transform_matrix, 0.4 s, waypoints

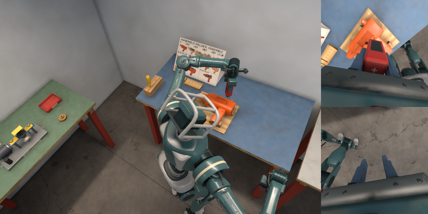R 302 -389 158, 0 0 -100, 52 -85 0, 38. L 486 216 303, 0 1 -100, -51 -86 0, 42. Base. Camera -237 -529 1471, 18 58 -80, 89 -44 -12
right matrix: 0.852 0.524 -0.003 0.302 0.524 -0.852 0.003 -0.389 -0.001 -0.004 -1.000 0.158; gripper: 0.038
left matrix: 0.862 -0.507 0.000 0.486 -0.507 -0.862 0.005 0.216 -0.003 -0.004 -1.000 0.303; gripper: 0.042
base: 0.000 0.000 0.000

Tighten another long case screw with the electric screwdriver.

right matrix: 0.852 0.524 -0.002 0.302 0.524 -0.852 0.003 -0.389 0.000 -0.004 -1.000 0.157
left matrix: 0.850 -0.526 -0.004 0.444 -0.526 -0.850 0.003 0.197 -0.005 0.000 -1.000 0.296; gripper: 0.032
